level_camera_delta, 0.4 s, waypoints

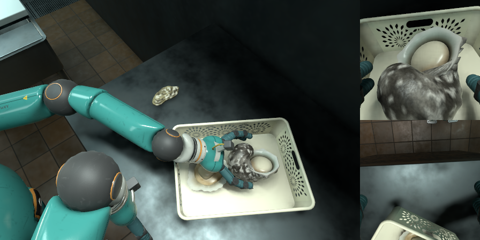R -109 520 73, 0 100 0, -62 0 79, 126, tips 0 -75 146, 12 74 147, -12 74 147. L 176 608 211, 88 48 2, -4 11 -99, 114, tips 0 66 145, 12 -65 147, -12 -65 146. Camera 1563, 0 88 48, 100 0 0

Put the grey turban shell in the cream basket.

R500500500 L390400507499500517499t500500500i500500500m500500500
